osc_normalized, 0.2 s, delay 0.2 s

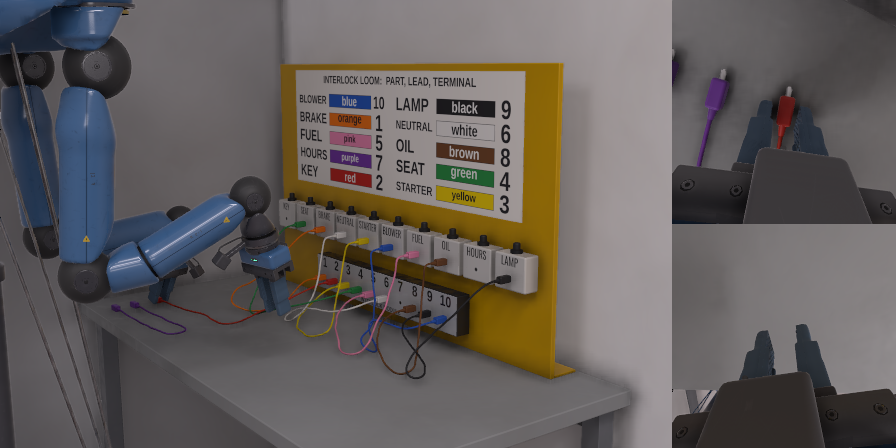R 375 -290 134, 25 5 -97, 17 -99 0, 24. L 391 324 19, -11 44 -89, 97 24 0, 24. Base. Camera -450 -1723 596, 55 82 -18, 83 -56 -2

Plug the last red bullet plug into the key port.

[0.000, 0.000, 0.000, 0.000, 0.000, 0.000, 0.49, 0.000, 0.000, 0.000, 0.000, 0.000, 0.000, 1.00, 0.000, 0.000, 0.000]
